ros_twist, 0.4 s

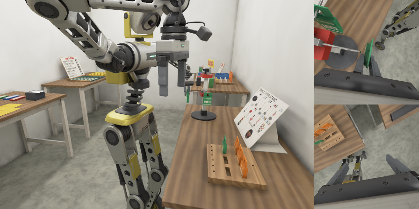R 348 -319 1165, 0 0 -100, 0 -100 0, 110. L 93 571 904, 24 -44 -86, -88 -47 -1, 16. Base. Camera 541 -782 1277, -44 84 -31, 89 46 -1

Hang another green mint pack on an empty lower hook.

right_twist: {linear: {x: 0.000, y: 0.000, z: 0.000}, angular: {x: 0.00, y: 0.00, z: 0.00}}
right_gripper: {position: 0.110}
left_twist: {linear: {x: 0.042, y: 0.021, z: 0.002}, angular: {x: -0.02, y: 0.01, z: 0.00}}
left_gripper: {position: 0.014}
cmd_vel: {linear: {x: 0.000, y: 0.000}, angular: {z: 0.000}}
